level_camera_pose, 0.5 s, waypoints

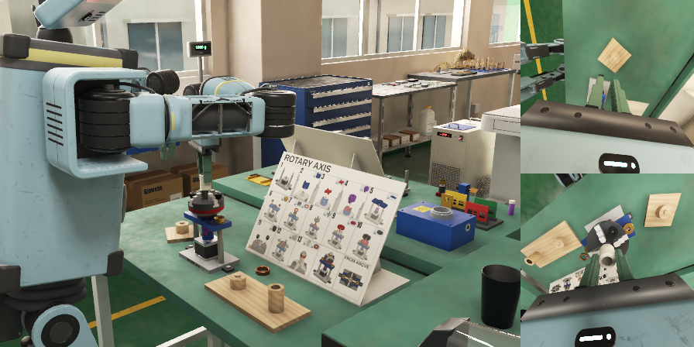R -152 403 1357, 0 100 0, -42 0 91, 28. L -273 385 1513, 0 100 0, 77 0 63, 15. Base. Camera 643, 0 28 96, 100 2 0
R462601589500600500458500591028 L432596628500600500577500563015 B500500500

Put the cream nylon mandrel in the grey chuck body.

R462603589500600500458500591000
